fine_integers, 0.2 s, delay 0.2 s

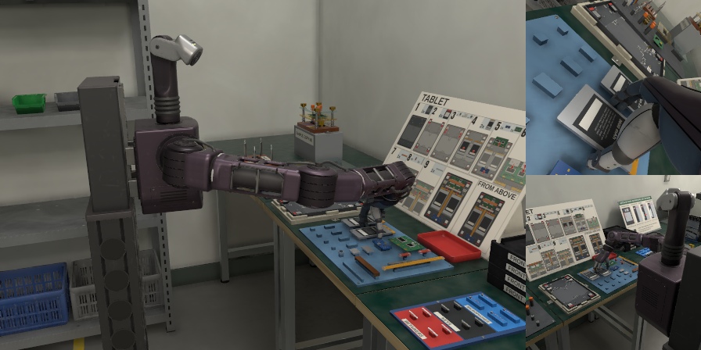R 567 -125 16, 0 0 -100, -9 100 0, 67, tips 12 -1 104, 20 79 106, 5 79 105, -8 34 55, -18 33 50. Base. Camera -13 -1329 565, 22 93 -28, 97 -23 -2
56700,-12524,1609,1417,-31348,8,6714,1235,-65,10440,1987,7878,10558,525,7940,10515,-832,3369,5545,-1815,3282,4986,0,0,0

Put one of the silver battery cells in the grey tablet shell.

56700,-12517,1600,1416,-31346,16,5080,1248,831,10443,1983,7132,10558,521,7021,10516,-838,3380,5598,-1754,3284,4987,-2,0,0
